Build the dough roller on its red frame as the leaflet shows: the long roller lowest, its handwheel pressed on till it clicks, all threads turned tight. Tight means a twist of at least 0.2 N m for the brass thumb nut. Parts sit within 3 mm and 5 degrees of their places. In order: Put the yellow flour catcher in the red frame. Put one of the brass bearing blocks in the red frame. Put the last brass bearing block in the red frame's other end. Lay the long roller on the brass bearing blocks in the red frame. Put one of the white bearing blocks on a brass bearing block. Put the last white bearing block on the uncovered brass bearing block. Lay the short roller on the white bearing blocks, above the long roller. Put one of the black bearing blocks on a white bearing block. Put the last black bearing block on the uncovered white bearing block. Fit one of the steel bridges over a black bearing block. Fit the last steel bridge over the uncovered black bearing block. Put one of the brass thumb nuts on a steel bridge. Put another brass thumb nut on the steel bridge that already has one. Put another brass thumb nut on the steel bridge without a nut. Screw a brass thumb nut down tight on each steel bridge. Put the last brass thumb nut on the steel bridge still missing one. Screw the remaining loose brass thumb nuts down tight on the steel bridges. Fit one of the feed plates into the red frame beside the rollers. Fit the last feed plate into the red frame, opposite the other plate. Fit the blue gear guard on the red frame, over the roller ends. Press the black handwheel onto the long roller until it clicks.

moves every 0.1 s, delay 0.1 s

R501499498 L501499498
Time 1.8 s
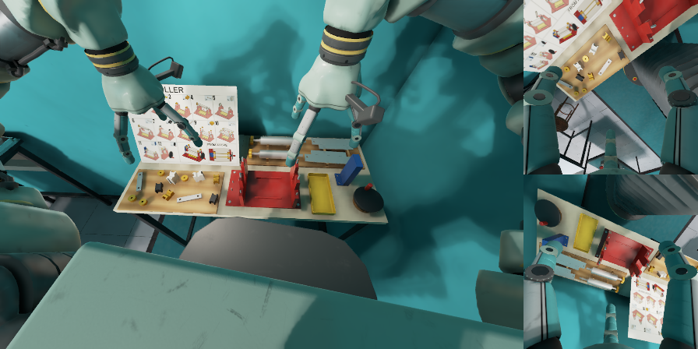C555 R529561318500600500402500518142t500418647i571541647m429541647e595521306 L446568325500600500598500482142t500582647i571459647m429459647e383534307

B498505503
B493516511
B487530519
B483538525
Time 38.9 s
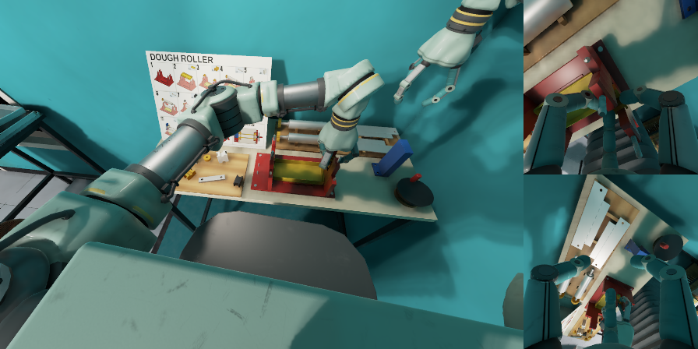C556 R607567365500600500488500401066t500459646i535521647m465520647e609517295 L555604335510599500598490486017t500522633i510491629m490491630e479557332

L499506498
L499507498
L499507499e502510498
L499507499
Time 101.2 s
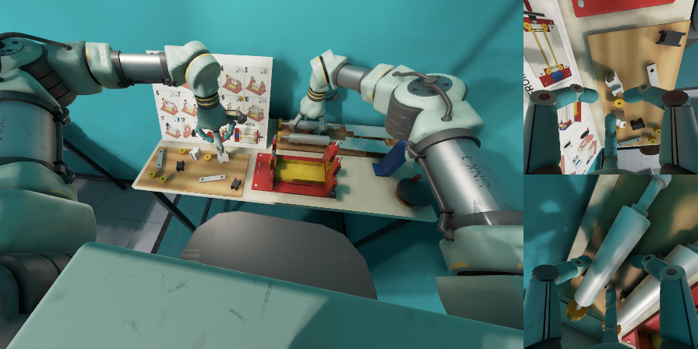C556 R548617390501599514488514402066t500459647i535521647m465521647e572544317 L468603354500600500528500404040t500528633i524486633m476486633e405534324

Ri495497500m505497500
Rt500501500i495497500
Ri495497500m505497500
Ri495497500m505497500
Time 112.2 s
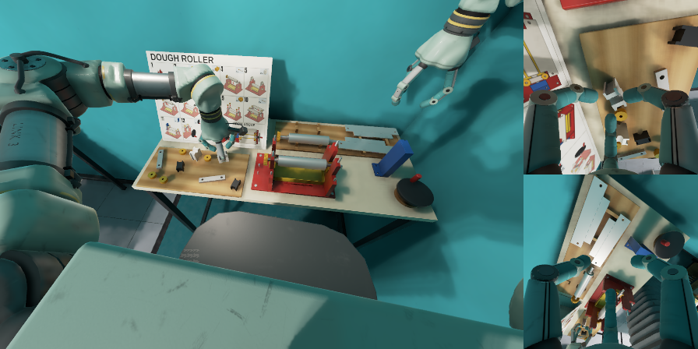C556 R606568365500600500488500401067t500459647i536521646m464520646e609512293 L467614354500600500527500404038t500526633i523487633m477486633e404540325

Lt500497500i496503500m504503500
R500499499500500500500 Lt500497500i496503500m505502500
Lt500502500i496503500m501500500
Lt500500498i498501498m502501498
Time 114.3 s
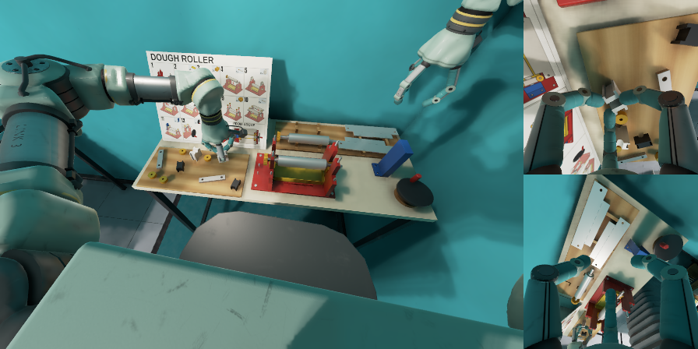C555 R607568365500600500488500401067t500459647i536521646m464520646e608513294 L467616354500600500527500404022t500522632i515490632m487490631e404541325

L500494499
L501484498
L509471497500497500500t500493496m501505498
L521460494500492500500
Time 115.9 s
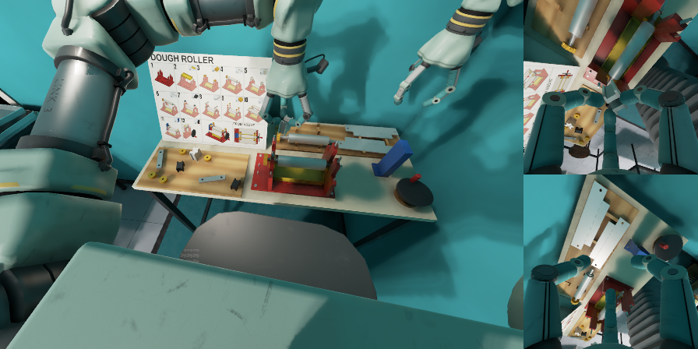C555 R607568365500600500488500401067t500459647i536521646m464520646e608513294 L520572343504600499585496448021t500522633i515491631m487491631e445519333

L577518482499474498500
L573519482499476498500
L562519484499479498500t500492495i498505498m499505499
L549518487499483498500
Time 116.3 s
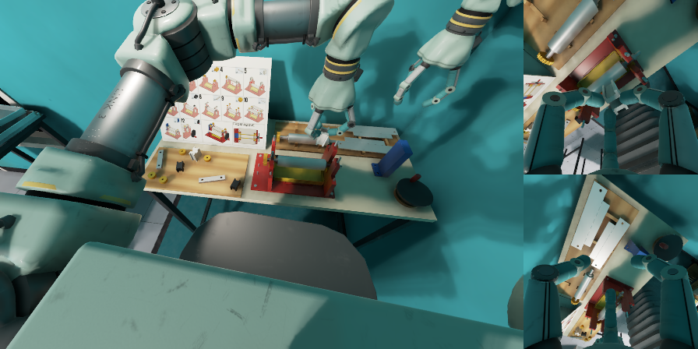C556 R607568365500600500488500401067t500459647i536521646m464520646e608513294 L544578338505600499596494473021t500522633i515491631m487491631e468524332

L532517491500489499500
L517515495500494499500
L506510497
L501506499
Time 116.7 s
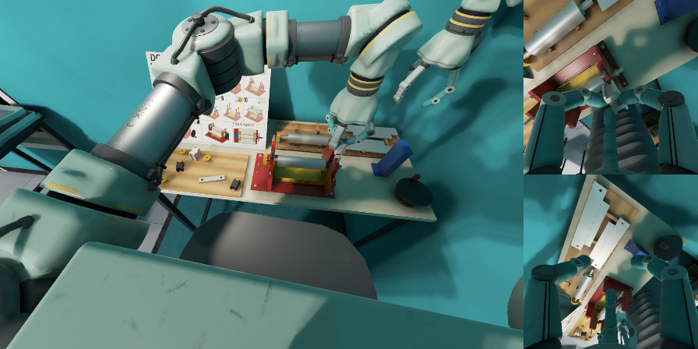C555 R607568365500600500488500401067t500459647i536521646m464520646e607513294 L555583335506600499599494486021t500522633i515491632m487491631e480529330

hold
hold
hold
hold
hold
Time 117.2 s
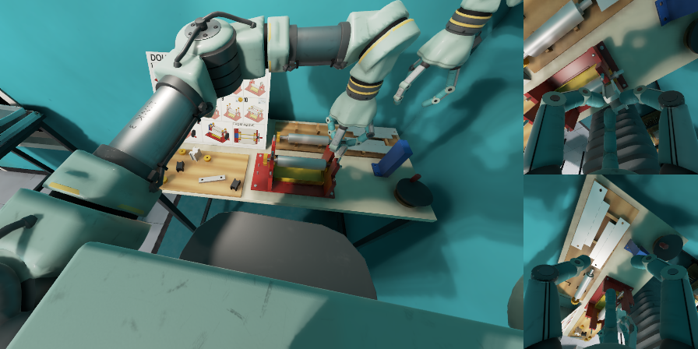C555 R607568365500600500488500401067t500459647i536521646m464520646e608513294 L555585335507600499599493486021t500522633i515491632m487491631e481530330

hold
hold
L498498499
L497498499
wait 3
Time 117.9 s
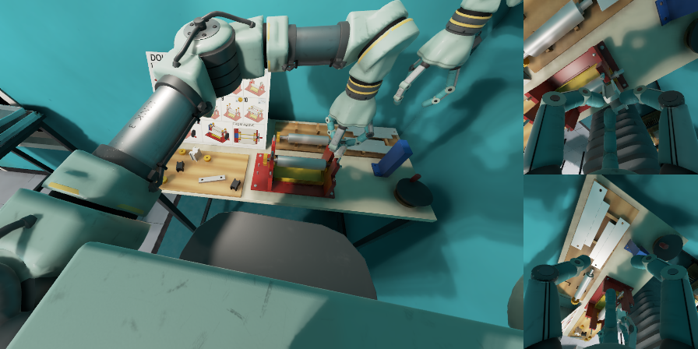C556 R607568365500600500488500401067t500459647i536521646m464520646e608513294 L555585335507600499599493486021t500522633i515491632m487491631e481530330

hold
L498499499500500499500
L498500498500500498500
L497502498500500496500
L497503498
L497504499500500497500
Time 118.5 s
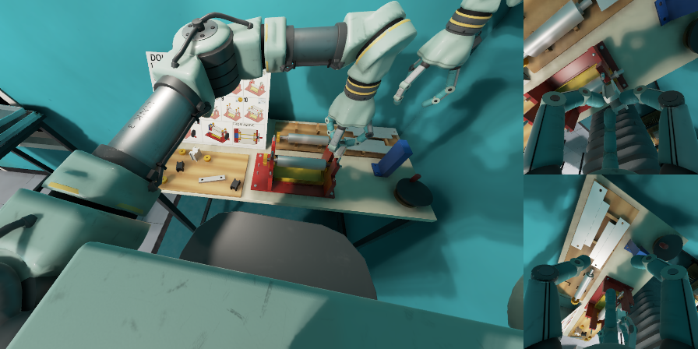C555 R607568365500600500488500401067t500459647i536521646m464520646e607513294 L555585335508600499599492486021t500522633i515491632m487491631e479531331

L498505499
L499507499
L499507498
L499507499
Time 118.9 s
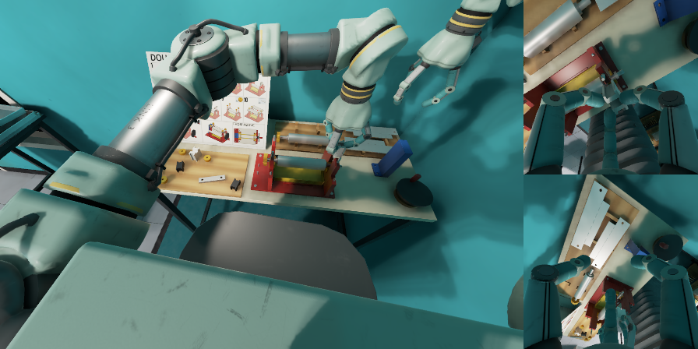C556 R607568365500600500488500401067t500459647i536521646m464520646e608513294 L554587335511599499598489486021t500522633i515491632m487491631e478533332

L499506499
L499507499
L499507499
L499507499
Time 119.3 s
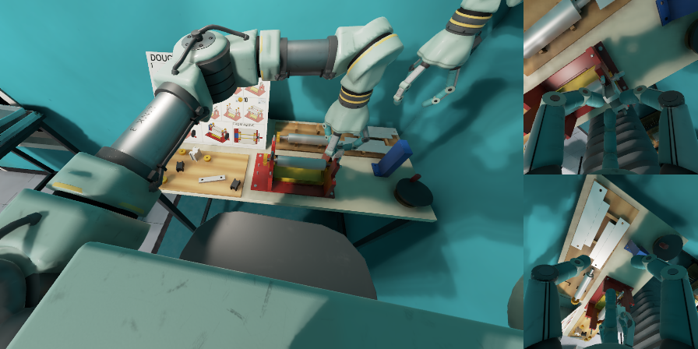C556 R607568365500600500488500401067t500459647i536521646m464520646e608513294 L554589335511599499598489486021t500522633i515491632m487491631e478535332

L499507499
L499506499
L499506499
L499506499
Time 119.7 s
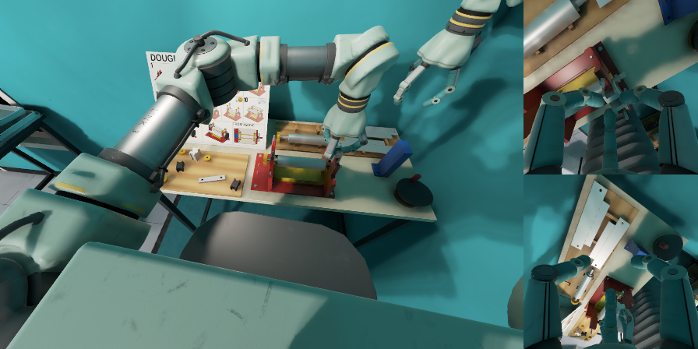C556 R607568365500600500488500401067t500459647i536521646m464520646e608513294 L555592335511599499598489486021t500522633i515491632m487491631e478536332

L499507499
L499507499
L499507499
L499507499
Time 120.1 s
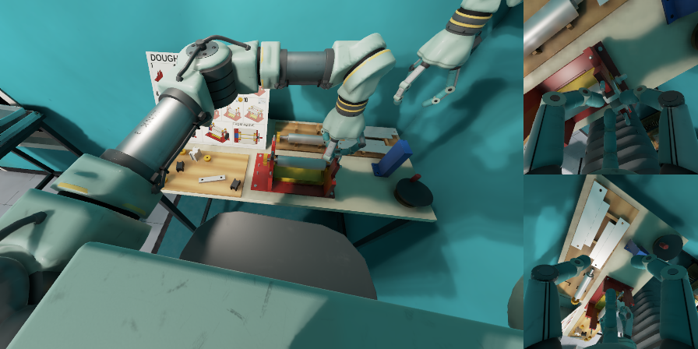C556 R607568365500600500488500401067t500459647i536521646m464520646e608513294 L555594335511599499598489486021t500522633i515491632m487491631e478538332

L499507499
L498506499501500499500
L498506499
L498506499
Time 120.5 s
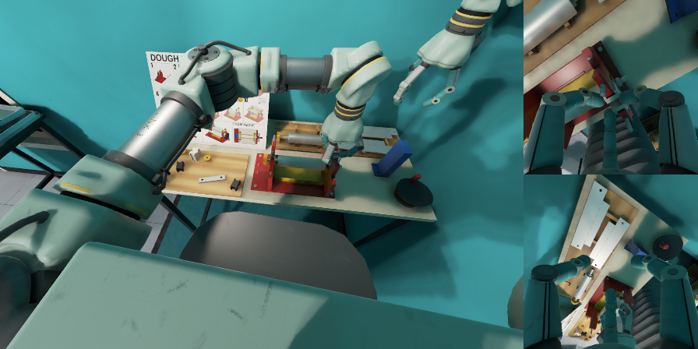C556 R607568365500600500488500401067t500459647i536521646m464520646e608513294 L555597335511599499598489486021t500522633i515491632m486491631e478540332

L499507499
L499507499
L498506499
L498505499
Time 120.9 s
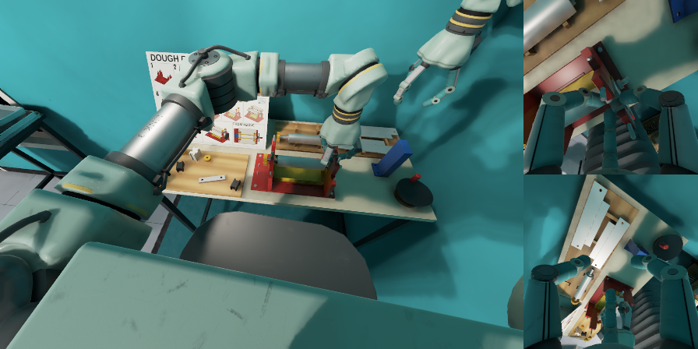C556 R607568365500600500488500401067t500459647i536521646m464520646e608513294 L555599335511599500598489486021t500522633i515491632m486491631e477541333

hold
hold
hold
hold
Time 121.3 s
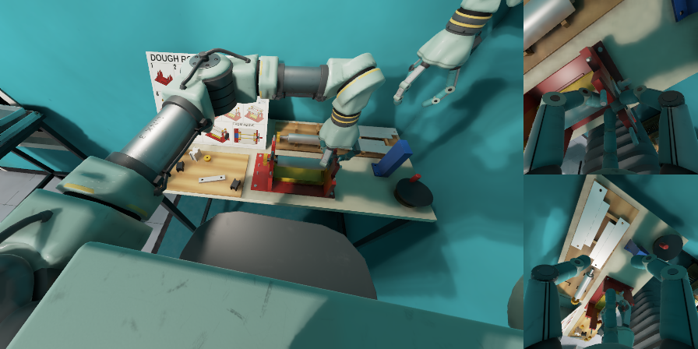C555 R607568365500600500488500401067t500459647i536521646m464520646e608513294 L555601335512599500598488486021t500522633i515491632m486491631e477542333

hold
Lt500496497i499503499m500502500
Lt500500501i499500500m501500500
Lt500502500i501499500m499499500
Lt500503500i503498500m497498500
Lt500505500i504498500m496498500
Lt500505500i507497501m493496501
Lt500502500m493497501
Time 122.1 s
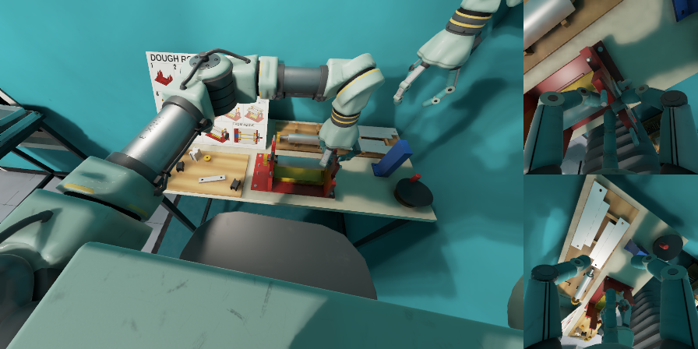C556 R607568365500600500488500401067t500459647i536521646m464520646e608513294 L554601335511599500598489486027t500526633i517489632m484489631e477542333

L499496499
L499487499i502499500e503496499
L498475499t500500499e501490499
L494463499i502499500m498500500
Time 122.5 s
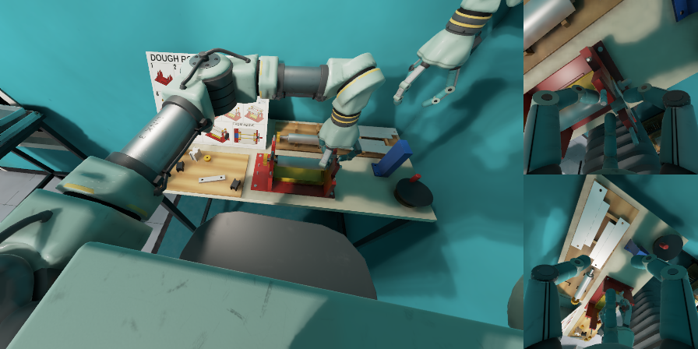C556 R607568365500600500488500401067t500459647i536521646m464520646e608513294 L554600335511599500598489486037t500528633i522487633m478486632e477542333

L487457501500500500500
L469462504500501501500
L451470508500502502500
L433481512500503502500
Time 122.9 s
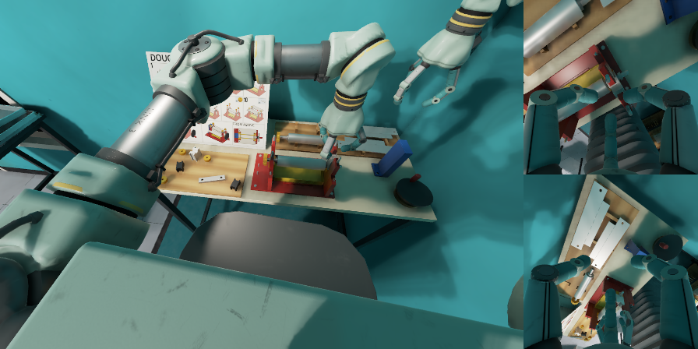C555 R607568365500600500488500401067t500459647i536521646m464520646e607513294 L551589336511599500598489486039t500528632i524486633m476486632e474535333

L423489514500504502500
L417493515500504502500
L415495515500504503500
L415496514500504503500e425498496
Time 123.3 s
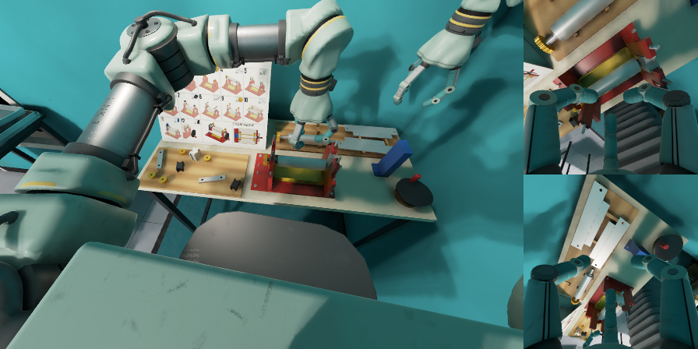C556 R607568365500600500488500401067t500459647i536521646m464520646e608513294 L530584340510600500598491482040t500528632i524486633m476486632e454531336

L415497515500504503500
L415501514500504503500
L415504515500504503500
L416508515500504503500
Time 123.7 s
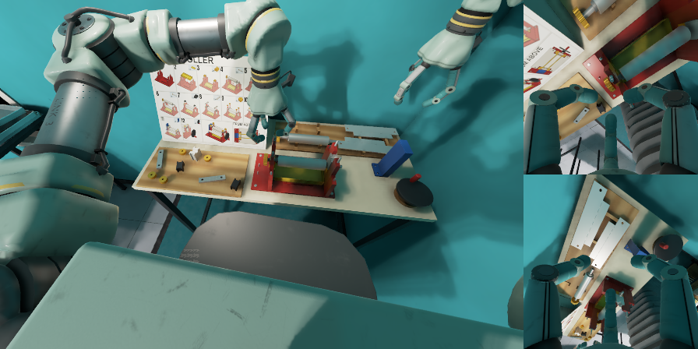C556 R607568365500600500488500401067t500459647i536521646m464520646e608513294 L504584345507600500597493478040t500528632i524486633m476486632e430530334

L416511515500504503500
L417513514500504503500
L417515514500504503500
L417515514500504503500
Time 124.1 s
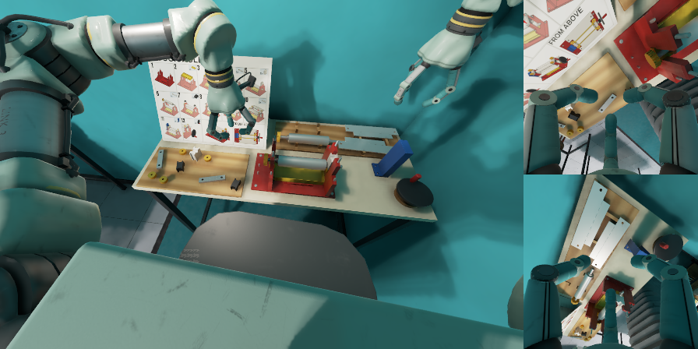C556 R607568365500600500488500401067t500459647i536521646m464520646e608513294 L478587350504600500596496474040t500528632i524486633m476486632e409531326

L418516514501504503500
L423518514501504503500
L433521512
L452525508500502502500
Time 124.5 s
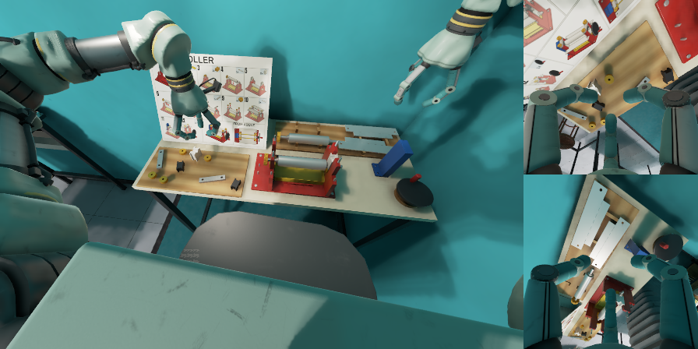C555 R607568365500600500488500401067t500459647i536521646m464520646e608513294 L453592355502600500595498469040t500528632i524486633m476486632e392533316

L472528504
L488525501500501501500
L496519500
L499510499
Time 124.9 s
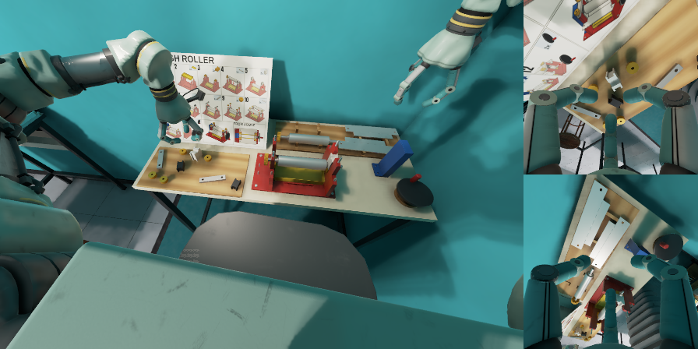C555 R607568365500600500488500401067t500459647i536521646m464520646e608513294 L440601357500600500595500468040t500528632i524486633m476486632e387537311

hold
hold
hold
hold
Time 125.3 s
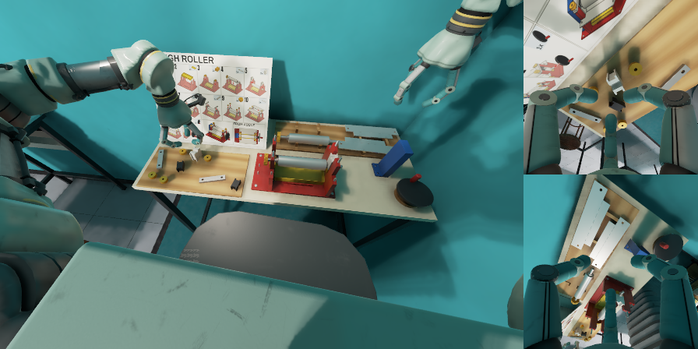C555 R607568365500600500488500401067t500459647i536521646m464520646e608513294 L440604357500600500594500467040t500528632i524486633m476486632e386539311

hold
L501499499
L502499499
L503499499
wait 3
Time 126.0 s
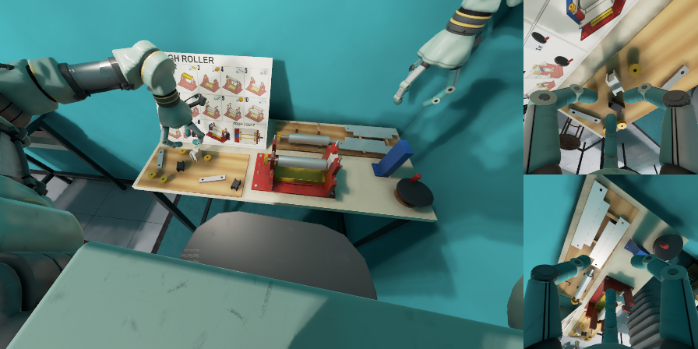C555 R607568365500600500488500401067t500459647i536521646m464520646e608513294 L440604357500600500595500467040t500528632i524486633m476486632e387539312

L500498499
hold
L500503498
L501512498
L501523497
L501529497
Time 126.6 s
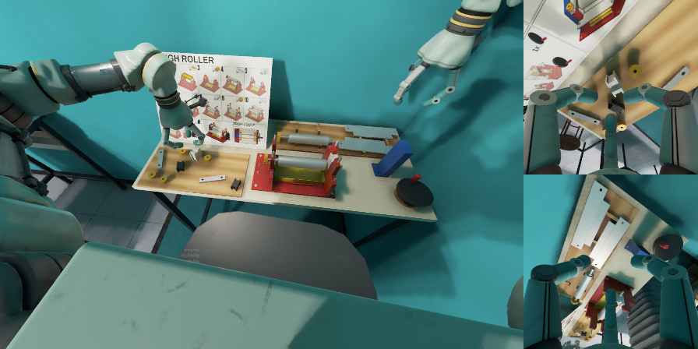C555 R607568365500600500488500401067t500459647i536521646m464520646e608513294 L441606357500600500595500467040t500528632i524486633m476486632e387539312

L501529498
L501523498
L500515499
L500508499
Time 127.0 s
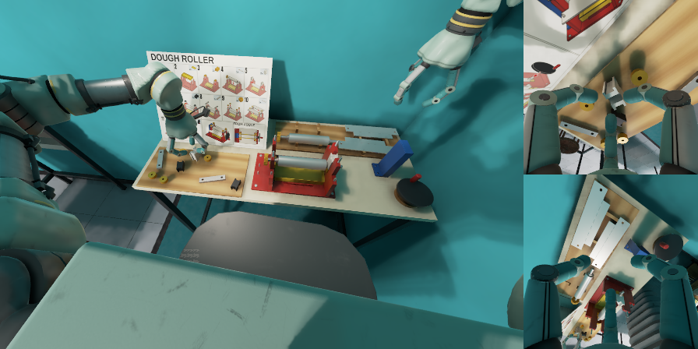C556 R607568365500600500488500401067t500459647i536521646m464520646e608513294 L441614357500600500594500467040t500528632i524486633m476486632e387544312

hold
hold
Lt500495500i496503500m504502500
hold
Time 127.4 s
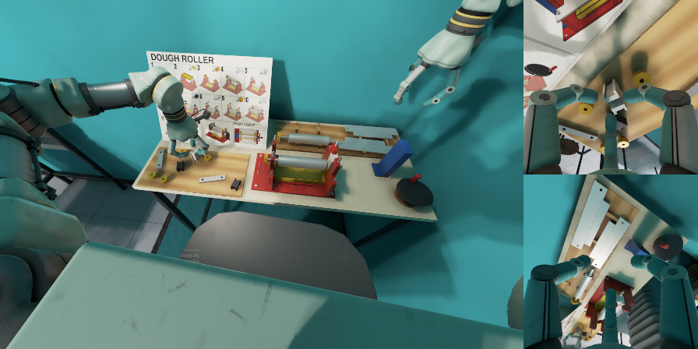C555 R607568365500600500488500401067t500459647i536521646m464520646e608513294 L441616357500600500594500467039t500528632i524486633m476486632e387545312

Lt500495500i496503500m504502500
Li496502500m504502500
Lt500498500i496502500m504502500
Lt500497500i496502500m504502500
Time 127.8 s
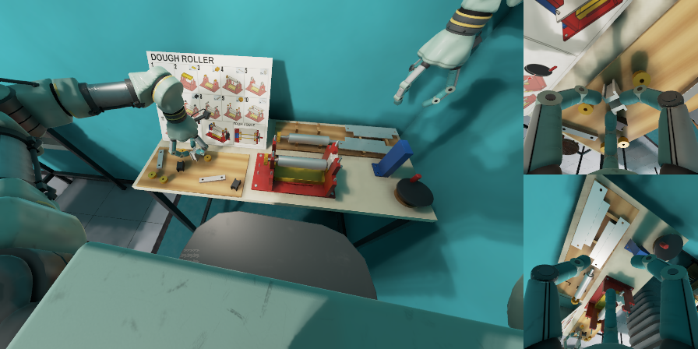C555 R607568365500600500488500401067t500459647i536521646m464520646e608513294 L441616357500600500594500467028t500522632i519489633m481489632e387545312

Lt500501500i499501499m500501500
Lt500499499i497502498m502502498
Lt500497497i495504496m505503496
Li495503497
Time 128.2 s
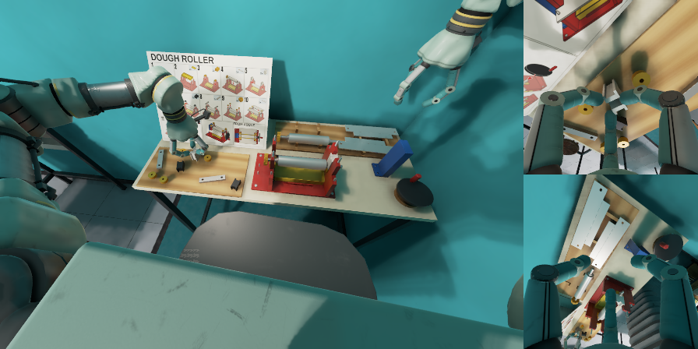C555 R607568365500600500488500401067t500459647i536521646m464520646e608513294 L441616357500600500594500467025t500522632i516490632m483490632e387545312

Lt500494498i495504497m505504497
Lt500494498i495504497
Lt500495498i497503498m500502500
hold
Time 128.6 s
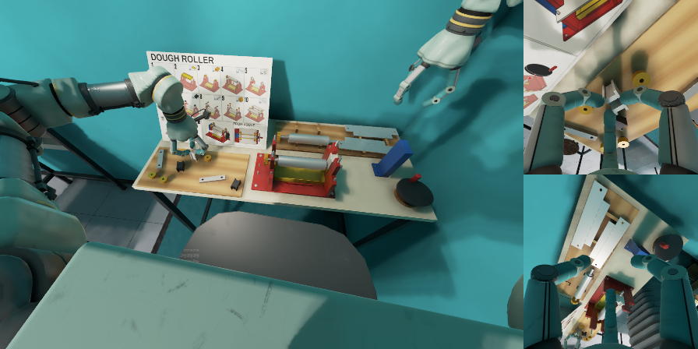C555 R607568365500600500488500401067t500459647i536521646m464520646e608513294 L441616357500600500594500467021t500522633i514490631m487491630e387545313

Li499504499
Lm500503500
L500498499
L502489498t500495497
L504479498i499505498m500504500
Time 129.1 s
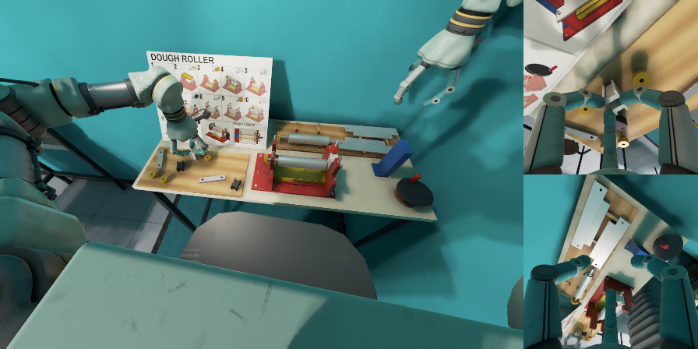C555 R607568365500600500488500401067t500459647i536521646m464520646e608513294 L441616357500600500594500467021t500522633i513490631m487491630e387545312

L517471495500499499500t500494497
L533468492500497499500
L551468487500496498500t500494496
L564467485500495498500t500493496
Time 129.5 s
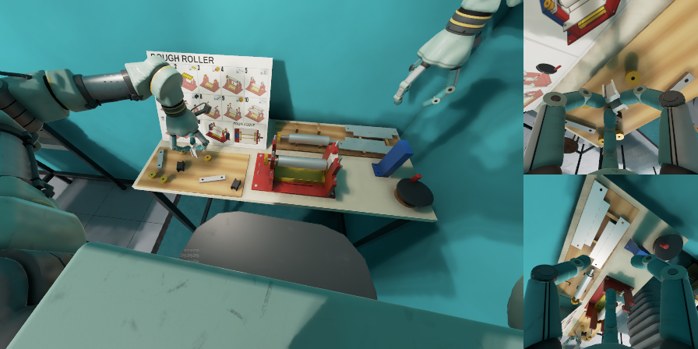C555 R607568365500600500488500401067t500459647i536521646m464520646e608513294 L444609356501600500595499468020t500522633i514491631m487491631e388542313

L571467483499495498500t500494497i497503498m502503498
L575467482499494497500
L575467481499494497500
L575467480499494497500i497504498m502503498
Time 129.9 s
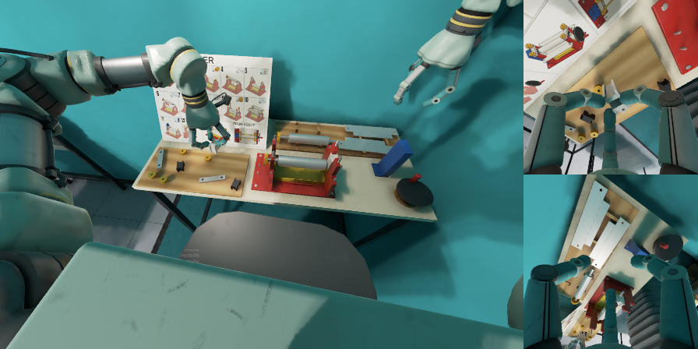C556 R607568365500600500488500401067t500459647i536521646m464520646e608513294 L465600352503600500596497473020t500522633i513491631m487491631e399538322

L575467481499494497500
L574468481499494497500m502503498
L570469482499495497500
L564472484500495497500
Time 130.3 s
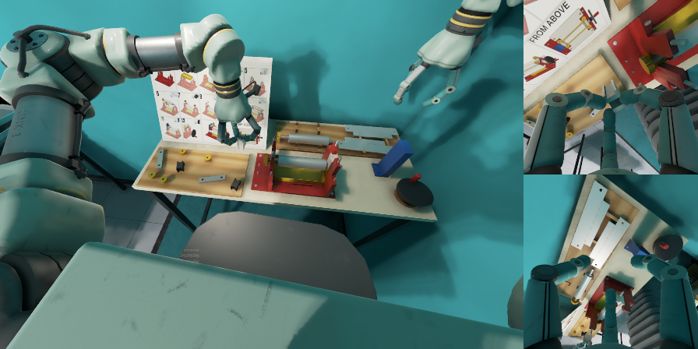C556 R607568365500600500488500401067t500459647i536521646m464520646e608513294 L488590346506600499598494480019t500522633i511491630m488491630e417533330

L553479486
L540488489500497498500
L525498493
L512504496
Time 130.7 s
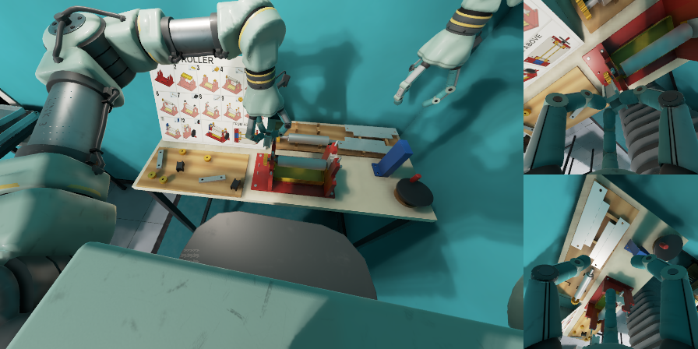C556 R607568365500600500488500401067t500459647i536521646m464520646e608513294 L506583342508600499598492484018t500522633i511491630m488491630e432529334

hold
L500503499
hold
hold
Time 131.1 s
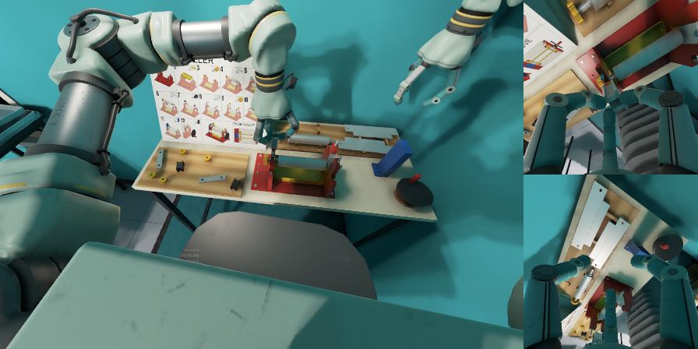C556 R607568365500600500488500401067t500459647i536521646m464520646e608513294 L510584341509600499599491485018t500522633i511491630m489491630e435530335

hold
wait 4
L497499499
hold
hold
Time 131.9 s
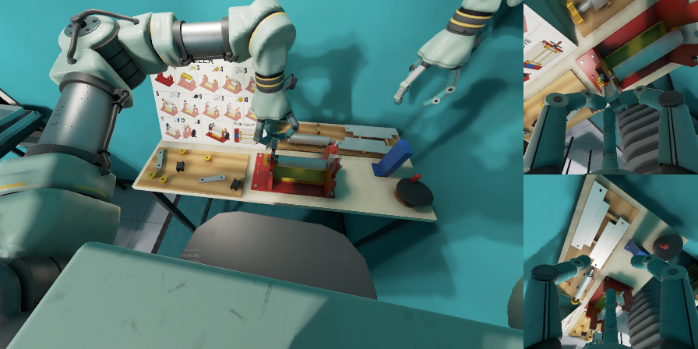C556 R607568365500600500488500401067t500459647i536521646m464520646e608513294 L510584341509600499598491485018t500522633i511491630m489491629e435531335

hold
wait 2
L499500498500499499500
L498501498500499497500t500492496i497504498m503504499
L498502498500499496500
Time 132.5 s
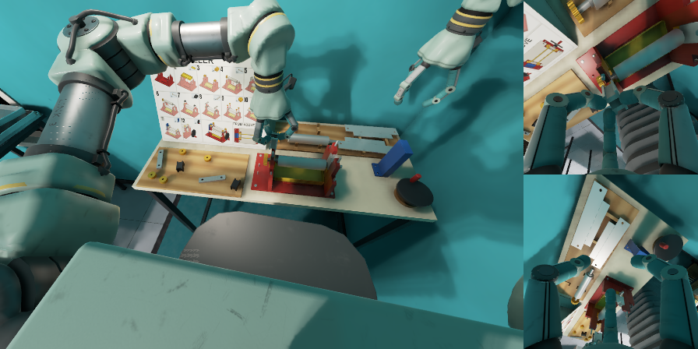C556 R607568365500600500488500401067t500459647i536521646m464520646e608513294 L509584341509600499599491485017t500522633i511491630m489491629e434531335

L497503498500499495500
L498504499
L498505498
L499506499
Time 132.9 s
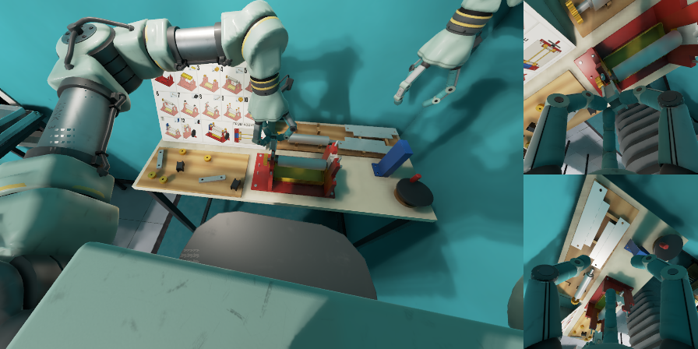C556 R607568365500600500488500401067t500459647i536521646m464520646e608513294 L509585341513599499598487486016t500522634i509491630m490491630e432533335

L499506499
L499507499
L499507499
L499507499
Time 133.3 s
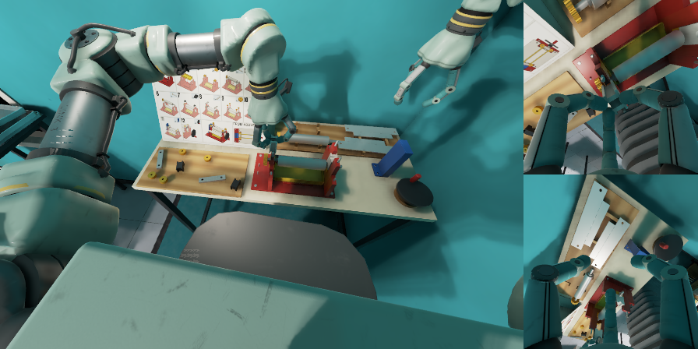C555 R607568365500600500488500401067t500459647i536521646m464520646e608513294 L509588341514599499598486487016t500522634i509491630m490491630e431535335

L498507499
L498506499
L498506499
L498506499
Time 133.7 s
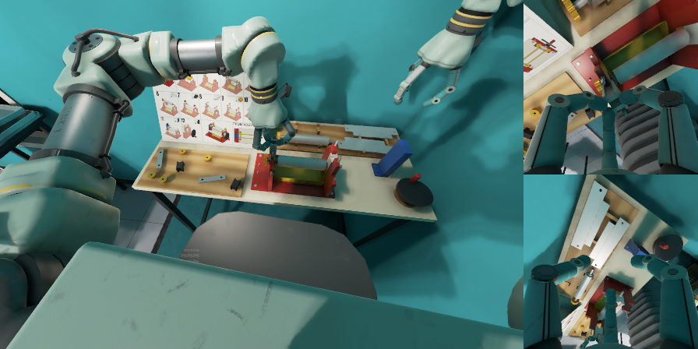C556 R607568365500600500488500401067t500459647i536521646m464520646e608513294 L509590341514599499598486487016t500522634i509491630m490491630e431537335

L498507499
L498507499
L498507499
L498507499
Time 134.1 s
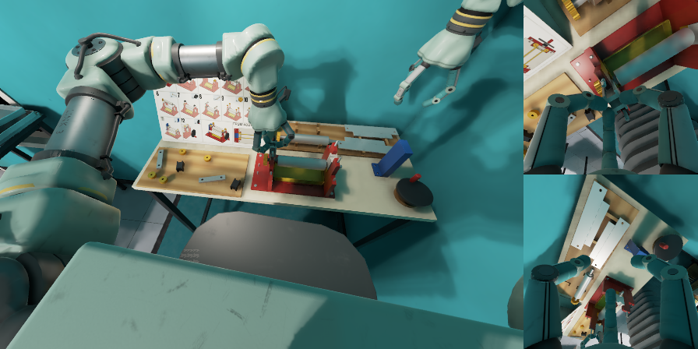C555 R607568365500600500488500401067t500459647i536521646m464520646e608513294 L509592341514599499598486487016t500522634i508491630m490491630e431538335

L498507499
L498507499
L498506499
L498506499
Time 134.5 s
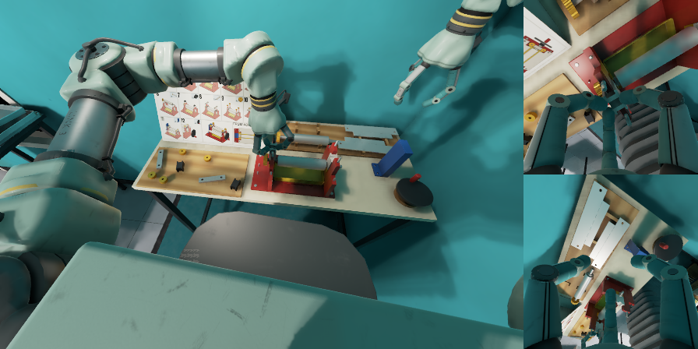C555 R607568365500600500488500401067t500459647i536521646m464520646e608513294 L509595341514599499598486487016t500522634i508491630m490491630e431540335

L498507499
L498507499
L498507499e502511501
L498507499e502511501
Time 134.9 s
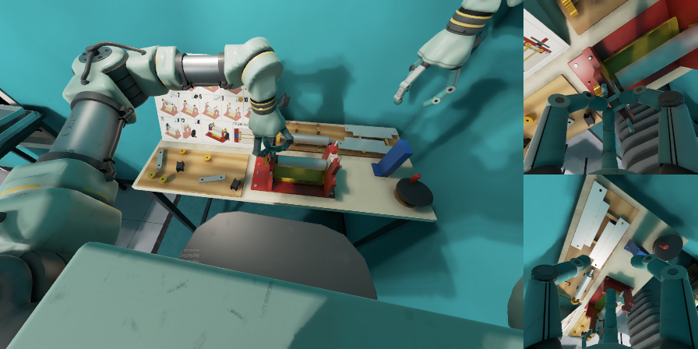C555 R607568365500600500488500401067t500459647i536521646m464520646e608513294 L509597341514599499598486487016t500522634i508491630m490491630e431541335

L498507499e502511501
L498507499e501507500
Re494502505 L499506499e501505500
L499505499
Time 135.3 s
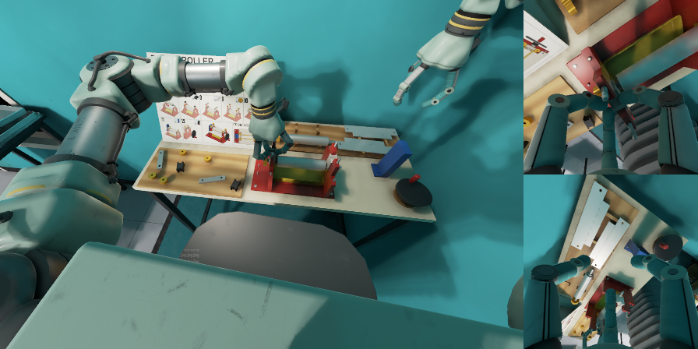C555 R607569365500600500488500401067t500459647i536521646m464520646e608513294 L509600341514599499598486487016t500522634i508491630m490491630e431545335

L499501499
hold
hold
hold
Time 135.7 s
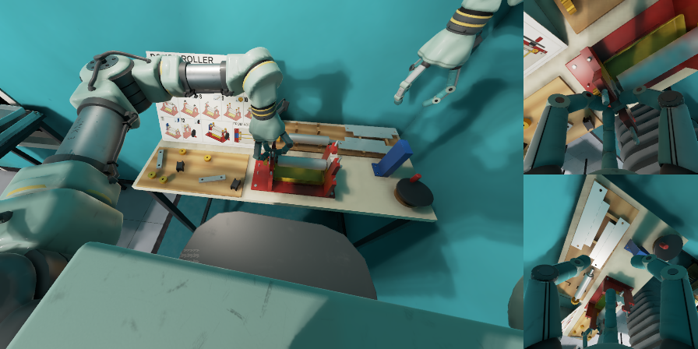C555 R607568365500600500488500401067t500459647i536521646m464520646e607512294 L509601341514599499598486487016t500522634i508491630m490491630e431544336

R489504499 Lt500495498i500503499m501502499
R477510501 Lt500499500i500501500m500501500
R460519502 Lt500502500i501499500m499499500
R447526504 Lt500503500i503498500m497499500
R436532504 Lt500505500i504498500m496498500
